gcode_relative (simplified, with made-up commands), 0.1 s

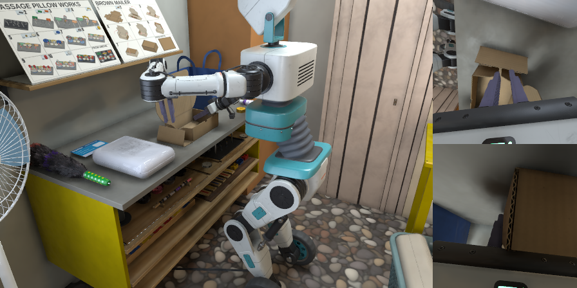R 550 -131 27, 84 5 -54, -6 100 0, 9. L 491 153 115, 4 -22 -98, 90 43 -5, 22. Base. Camera -456 1198 624, 50 -76 -42, -84 -55 -2

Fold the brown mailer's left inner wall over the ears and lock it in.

T1 G91 G1 X0.0 Y0.0 Z0.0 A0.0 B0.0 C0.0 S0.0
T2 G91 G1 X1.7 Y3.4 Z1.6 A-0.9 B1.5 C3.8 S8.0
